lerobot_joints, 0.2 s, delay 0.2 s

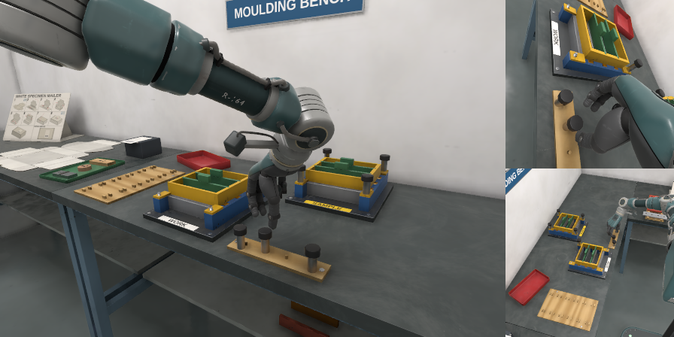R joints 21 78 -43 59 132 -66 -99, 406 -540 85, 0 0 -100, 53 85 0, 40, tips 14 19 125, 23 74 125, 6 74 125, -10 40 66, -21 39 60. Torso joints 791. Base. Camera -40 -820 347, 79 54 -30, 56 -83 -3
{"j1.pos": 20.6, "j2.pos": 77.6, "j3.pos": -42.9, "j4.pos": 59.2, "j5.pos": 131.6, "j6.pos": -65.9, "j7.pos": -99.4, "grip.pos": 41, "thumb_x.pos": 14.2, "thumb_y.pos": 19.2, "thumb_z.pos": 124.9, "index_x.pos": 23.3, "index_y.pos": 73.9, "index_z.pos": 125.3, "middle_x.pos": 5.9, "middle_y.pos": 74.0, "middle_z.pos": 125.4, "ring_x.pos": -9.8, "ring_y.pos": 40.1, "ring_z.pos": 65.9, "little_x.pos": -21.4, "little_y.pos": 39.0, "little_z.pos": 59.8, "t1.pos": 790.7, "forward.pos": 0.0, "left.pos": 0.0, "turn_left.pos": 0.0}

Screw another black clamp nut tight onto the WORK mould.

{"j1.pos": 20.7, "j2.pos": 76.2, "j3.pos": -43.1, "j4.pos": 57.0, "j5.pos": 131.1, "j6.pos": -66.8, "j7.pos": -101.0, "grip.pos": 41, "thumb_x.pos": 14.4, "thumb_y.pos": 19.3, "thumb_z.pos": 124.9, "index_x.pos": 23.1, "index_y.pos": 74.6, "index_z.pos": 125.3, "middle_x.pos": 5.8, "middle_y.pos": 74.1, "middle_z.pos": 125.6, "ring_x.pos": -9.8, "ring_y.pos": 40.1, "ring_z.pos": 65.5, "little_x.pos": -21.2, "little_y.pos": 38.9, "little_z.pos": 59.8, "t1.pos": 790.7, "forward.pos": 0.0, "left.pos": 0.0, "turn_left.pos": 0.0}
